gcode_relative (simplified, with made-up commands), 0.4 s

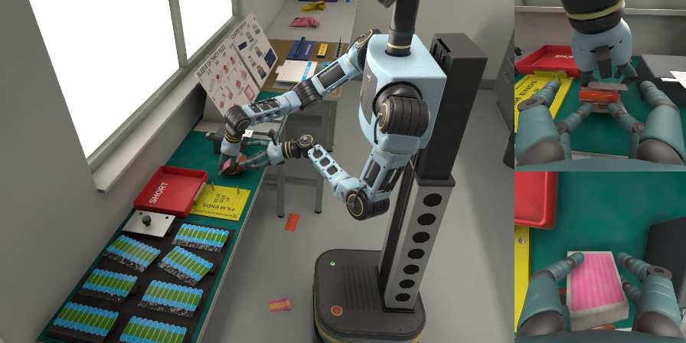R 571 -77 833, 26 -19 -95, -3 -98 19, 41, tips 19 -29 131, 19 28 131, -19 29 131, -19 -12 125. L 487 -52 875, 95 -9 -31, -9 -100 1, 110, tips 19 63 131, 19 -63 131, -19 -18 132, -19 18 131. Base. Camera 335 1083 1675, 9 -79 -60, -100 -8 -3

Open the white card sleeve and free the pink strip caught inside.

T1 G91 G1 X0.0 Y0.0 Z0.0 A0.0 B0.0 C0.0 S40.8
T1 M100 (thumb) -0.6 1.9 -0.3
T1 M100 (ring) 0.0 -9.9 9.0
T2 G91 G1 X3.1 Y-0.2 Z-5.5 A-0.6 B-0.5 C0.0 S109.7
